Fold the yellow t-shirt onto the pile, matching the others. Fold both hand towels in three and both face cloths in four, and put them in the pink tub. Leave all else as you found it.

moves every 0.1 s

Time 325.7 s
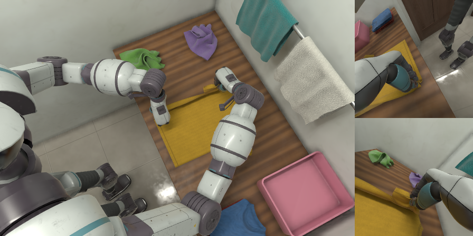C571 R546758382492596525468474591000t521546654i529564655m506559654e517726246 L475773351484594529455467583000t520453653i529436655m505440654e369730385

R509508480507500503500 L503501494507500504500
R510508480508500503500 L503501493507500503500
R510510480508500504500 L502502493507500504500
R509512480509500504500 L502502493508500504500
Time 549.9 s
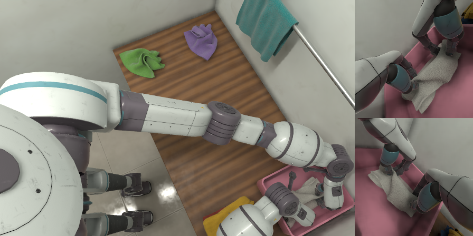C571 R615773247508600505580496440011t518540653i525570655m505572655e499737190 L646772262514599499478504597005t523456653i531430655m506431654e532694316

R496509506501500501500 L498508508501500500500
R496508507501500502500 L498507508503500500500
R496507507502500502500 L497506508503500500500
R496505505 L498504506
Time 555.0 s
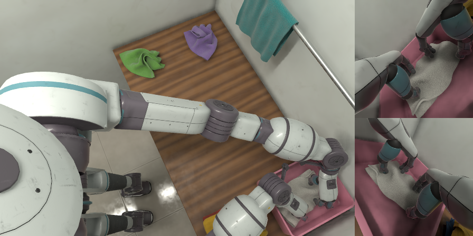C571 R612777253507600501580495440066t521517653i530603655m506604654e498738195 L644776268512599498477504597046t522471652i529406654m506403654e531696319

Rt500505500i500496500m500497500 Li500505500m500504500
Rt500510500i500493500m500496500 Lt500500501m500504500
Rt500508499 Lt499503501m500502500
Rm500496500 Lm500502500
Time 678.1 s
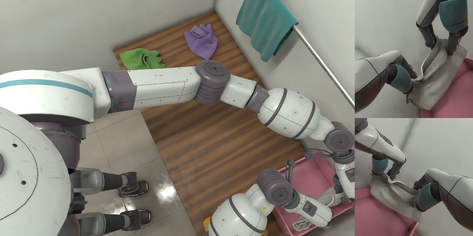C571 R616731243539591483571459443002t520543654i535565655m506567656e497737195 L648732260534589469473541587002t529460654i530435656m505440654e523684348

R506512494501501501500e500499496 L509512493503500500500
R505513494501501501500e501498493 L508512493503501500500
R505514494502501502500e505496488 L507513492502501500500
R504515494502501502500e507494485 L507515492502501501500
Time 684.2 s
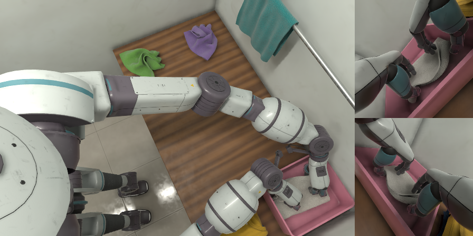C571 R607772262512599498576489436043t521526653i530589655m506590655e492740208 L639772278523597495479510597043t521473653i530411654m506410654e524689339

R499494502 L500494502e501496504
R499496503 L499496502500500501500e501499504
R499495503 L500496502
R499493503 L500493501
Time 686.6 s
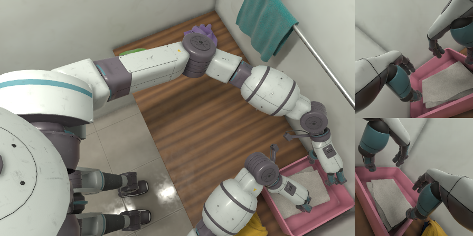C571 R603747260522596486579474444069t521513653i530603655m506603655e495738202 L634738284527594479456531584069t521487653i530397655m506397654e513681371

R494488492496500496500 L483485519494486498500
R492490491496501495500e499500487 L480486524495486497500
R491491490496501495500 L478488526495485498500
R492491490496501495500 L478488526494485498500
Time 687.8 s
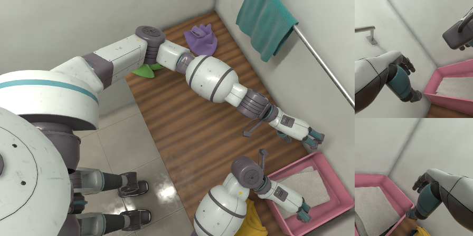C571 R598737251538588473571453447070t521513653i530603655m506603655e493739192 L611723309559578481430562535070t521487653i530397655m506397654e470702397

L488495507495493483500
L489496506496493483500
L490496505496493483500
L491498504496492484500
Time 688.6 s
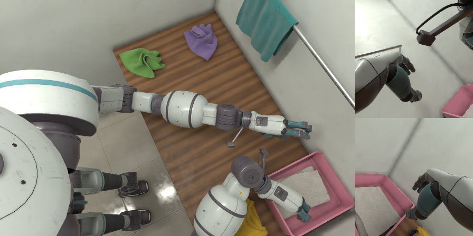C571 R598737251538588472571453447070t521513653i530603655m506603655e493739192 L603716314590541487461591515070t521487653i530397655m506397654e440743360

L494500501496493486500
L495501500496493486500
L496500500496493487500
L496502500496493487500
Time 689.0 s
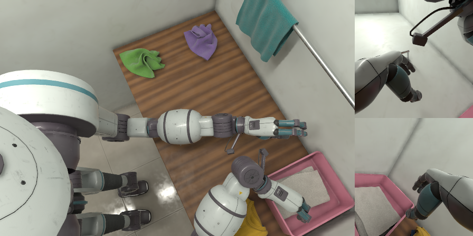C571 R598737251538588472571453447070t521513653i530603655m506603655e494739192 L601715315597522493478597507070t521487653i530397655m506397654e433753330

L497502499496494487500
L498502498496494487500e503503446
L498501498496494488500
L499501500497496493500
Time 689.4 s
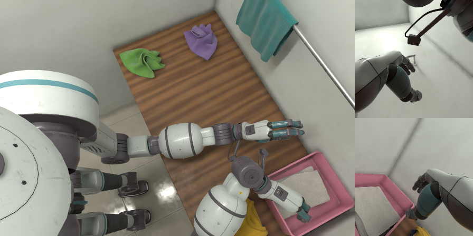C571 R598737251538588472571453447070t521513653i530603655m506603655e494739192 L600715315600506499494600501070t521487653i530397655m506397654e434755307

hold
hold
hold
hold
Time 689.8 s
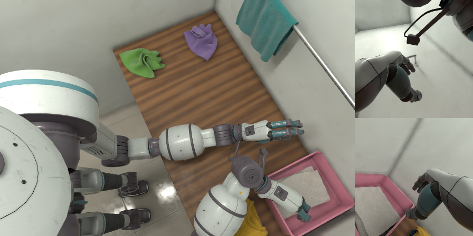C571 R598737251538588472571453447070t521513653i530603655m506603655e494739192 L599715315600504500496600500070t521487653i530397655m506397654e434755305

B499502502
B497506505
B495512509
L499500502 B492517512
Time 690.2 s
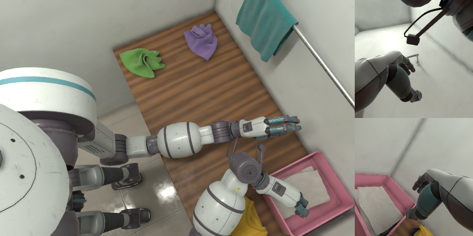C571 R596737257538589473572454448070t521513653i530603655m506603655e493739195 L597715320600504502496600500070t521487653i530397655m506397654e432755307

B490522516
B488526519
B487529521
B485532523
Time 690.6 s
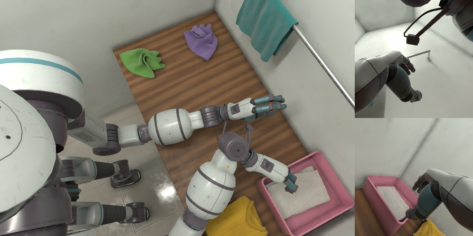C571 R589737277540588475575453452070t521513653i530603655m506603655e490739209 L586715341600504508496600500070t521487653i530397655m506397654e423755317

B484535526
B483536528
B482537528
B482538528
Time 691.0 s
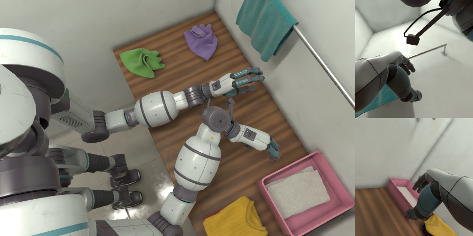C571 R577737306541588478578453459070t521513653i530603655m506603655e484739229 L569715369599504516496600499070t521487653i530397655m506397654e409755331

B482537527
B483536527
B484534526
B485532524
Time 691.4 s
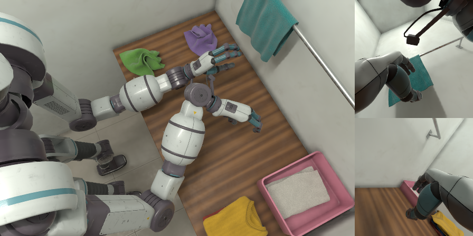C571 R565737329543588481581453464070t521513653i530603655m506603655e477739248 L553715391597504522496600499070t521487653i530397655m506397654e394755345

B487529521
R500500499500500500500 B489525518
B491520515
B492516512
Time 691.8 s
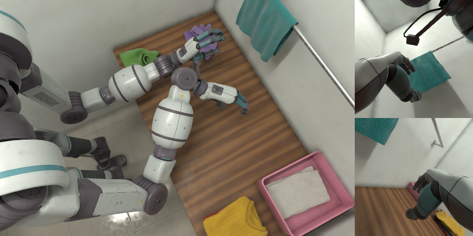C571 R553737348544588484583453469070t521513653i530603655m506603655e471739261 L538715410596504528496600499070t521487653i530397655m506397654e382755353

B495511508
B497506505
hold
hold
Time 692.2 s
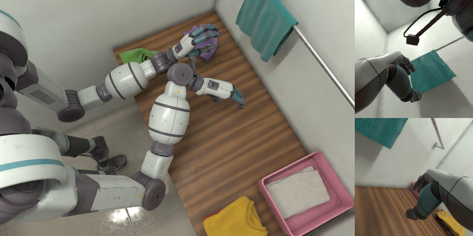C571 R551737352544588484583453470070t521513653i530603655m506603655e469739265 L534715413596504529496600499070t521487653i530397655m506397654e379755355

hold
hold
hold
R499497504500496497500 L501500501500500499500
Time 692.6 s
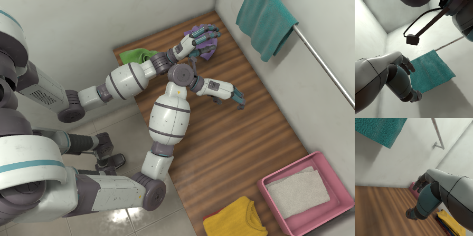C571 R551736352545588485583453470070t521513653i530603655m506603655e469739265 L534715413595504529496600499070t521487653i530397655m506397654e379755355

R499495507500491493500 L502499502e502500505
R499494508500489491500 L503499502501500498500e502500508
R499494508500489491500 L503499502e502500508
R499493510500489491500 L503499503501500498500e503499507
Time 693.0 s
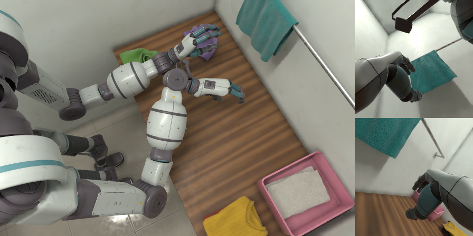C571 R551733356557582492580442483070t521513653i530603655m506603655e470739259 L536714414596501529499600500070t521487653i530397655m506397654e380755357

R500494509499489491500 L503499504e503499507
R500493509500488491500 L503499503500500498500e503499507
R501493509500487490500 L504500502500499498500e503500507
R502492509500487490500 L504499502501499498500e505499505
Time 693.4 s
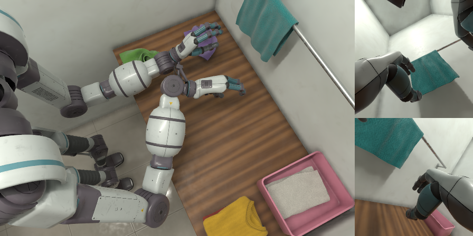C571 R552730360567574500574433496070t521513653i530603655m506603655e472737251 L537714415595499530501600500070t521487653i530397655m506397654e381754360

R502493509500487490500 L504500503501500498500e506499502
R503491509500486489500 L503498504501500498500e507499502
R503492509500486489500 L504500503501500498500
R504491509502486488500 L504499503501500498500
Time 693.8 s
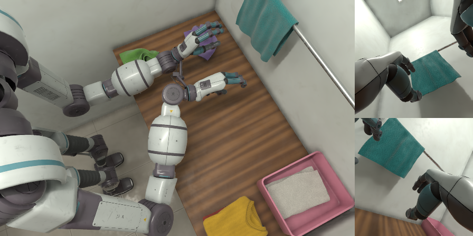C571 R553726365577561515560421511070t521513653i530603655m506603655e476733242 L539714417595495530505600502070t521487653i530397655m506397654e384754362

R504491509503487488500 L504498503500500498500
R505492509504489487500 L504499504500500498500
R505491510506492485500e505494492 L504499504501499498500
R506492510508493485500 L504500504501499498500
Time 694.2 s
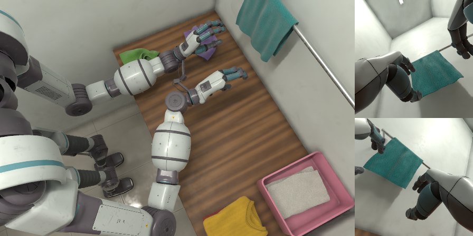C571 R555721370585543530542410513070t521513653i530603655m506603655e478730236 L540713418595492531508600503070t521487653i530397655m506397654e387754362

R506492510508493485500 L504499503501500498500e505499507
R507493509507492485500 L504499503500500498500e503499511
R507493509507493486500 L503499504500500498500e503499510
R508491509507493486500 L503499503501500498500e505498507
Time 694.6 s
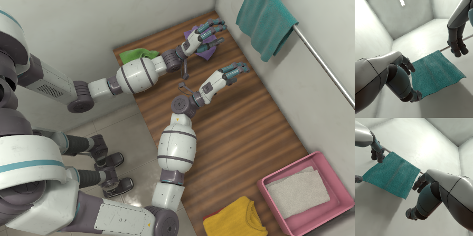C571 R558716374588521542521402506070t521513653i530603655m506603655e481729236 L542712420595489531511599503070t521487653i530397655m506397654e389753365

R507493509507493487500 L503500503501500498500e506498504
R508493508506494487500 L504499503501500498500e506498503
R509492508506494488500 L504499503501500498500e506498503
R508493508506494488500 L503500503500499498500e505499502
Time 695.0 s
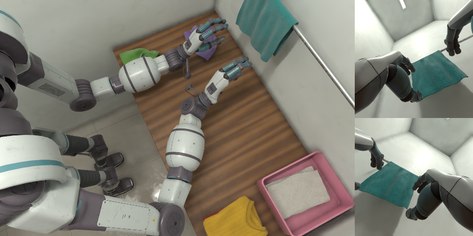C571 R561713378586501551502400498070t521513653i530603655m506603655e486725240 L543712421594485531514599505070t521487653i530397655m506397654e391752367

R509492508506494488500 L503499503500499498500e505499501
R508493508505495489500 L503499502e505499502
R509493507505495490500 L503499502501500499500e505498502
R505496504503497494500
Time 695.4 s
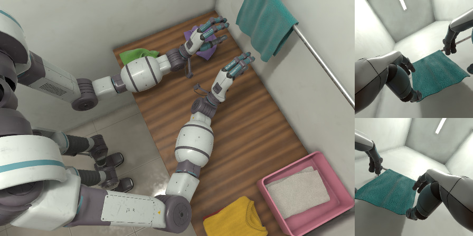C571 R564709381581483557487401490070t521513653i530603655m506603655e491722246 L544712422593483531516599506070t521487653i530397655m506397654e393752368

R502498502501499497500 L500500501
hold
hold
L500499500
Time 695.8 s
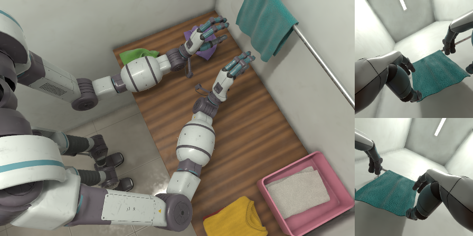C571 R564709382580482557485402490070t521513653i530603655m506603655e492721247 L544711422593483531516599506070t521487653i530397655m506397654e393752368

hold
R501501499 L501500500
R501501499 L501499499
R501501499 L501499499
hold
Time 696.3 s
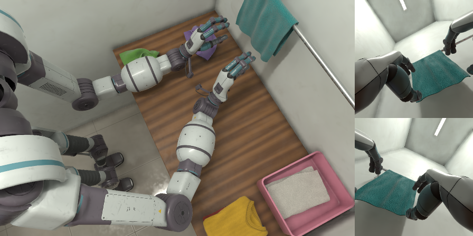C571 R565709381580482557485402490070t521513653i530603655m506603655e492721247 L544711422594483531516599506070t521487653i530397655m506397654e394751368

hold
hold
R504502503502500498500 L503502503501501497500
R507504506503501496500 L506504505502501494500
R511505508504501494500 L510506507502501493500
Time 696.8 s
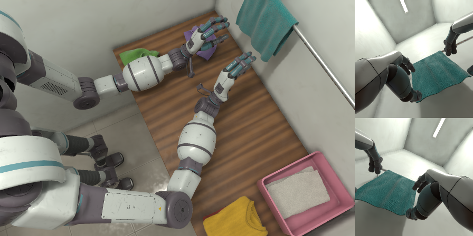C571 R566710382580479556482402488070t521513653i530603655m506603655e492721251 L545712423593479530520598507070t521487653i530397655m506397654e396751369

R513504509505501493500 L512506507502501493500
R515502509505501493500 L513504508502501492500
R515503510505501493500 L514503509502500492500
R517502510504501494500 L516502509502500493500
